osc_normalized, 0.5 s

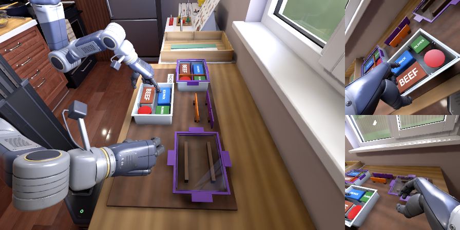R 440 -191 146, 0 71 -71, 100 0 0, 20, tips 15 29 125, 23 64 125, 6 64 125, -10 40 66, -22 39 60. L 367 149 84, -21 14 -97, -98 -2 21, 60, tips 15 -9 124, 24 -123 115, 6 -43 74, -10 -40 66, -22 -39 60. Base. Camera 529 -445 513, -4 70 -71, 100 3 -3

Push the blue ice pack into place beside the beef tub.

[0.000, 0.000, 0.000, 0.000, 0.000, 0.000, 0.59, 0.000, 0.000, 0.000, 0.000, 0.000, 0.000, 0.000, 0.000, 0.000, 0.000, 0.000, 0.000, 0.000, 0.000, 0.000, 0.000, 0.000, 0.000, 0.000, 0.000, 0.000, -0.30, -0.003, 0.009, 0.006, 0.003, -0.020, -0.013, 0.000, 0.000, 0.000, 0.000, 0.000, 0.000, 0.000, 0.000, 0.000, 0.000, 0.000, 0.000]
